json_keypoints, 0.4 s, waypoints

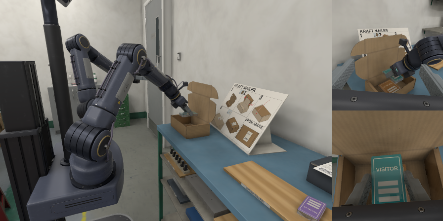R 582 126 114, 64 1 -77, 1 -100 0, 55. L 411 318 302, 76 -64 -7, -64 -77 -2, 110. Base. Camera 104 -805 406, 33 91 -26, 94 -35 0
{"right": {"points": [504.6, 124.9, 205.5, 581.6, 163.1, 113.7, 582.0, 88.0, 113.5]}, "left": {"points": [319.6, 394.8, 310.6, 369.5, 268.2, 301.1, 453.1, 367.7, 303.2]}, "base": [0.0, 0.0, 0.000]}

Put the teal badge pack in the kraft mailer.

{"right": {"points": [504.7, 126.2, 180.0, 581.9, 158.9, 88.1, 581.8, 93.6, 88.0]}, "left": {"points": [319.6, 395.0, 310.6, 369.6, 268.3, 301.0, 453.1, 367.9, 303.2]}}
